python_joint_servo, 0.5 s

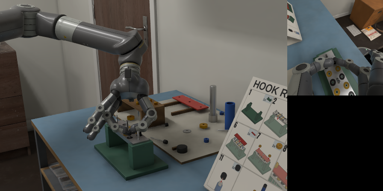R joints -46 89 -79 107 28 76 146, 469 -224 103, -39 -56 -73, -82 57 1, 5, tips 0 -16 158, 30 109 169, 0 13 161, -30 110 169. Torso joints 774. Base. Camera -24 -1138 540, 49 82 -31, 85 -53 -5
arm.servo_j([-0.798, 1.551, -1.382, 1.871, 0.495, 1.323, 2.543])
arm.gripper.move(0.005)
arm.move_thumb(0.000, -0.016, 0.158)
arm.move_index(0.030, 0.109, 0.169)
arm.move_middle(0.000, 0.013, 0.161)
arm.move_ring(-0.030, 0.110, 0.169)
torso.move(0.774)
base.move(0.000, 0.000, 0.000)

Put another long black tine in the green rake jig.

arm.servo_j([-0.798, 1.551, -1.382, 1.871, 0.496, 1.322, 2.542])
arm.gripper.move(0.010)
arm.move_thumb(0.000, -0.019, 0.158)
arm.move_middle(0.000, 0.016, 0.161)
arm.move_ring(-0.030, 0.109, 0.169)
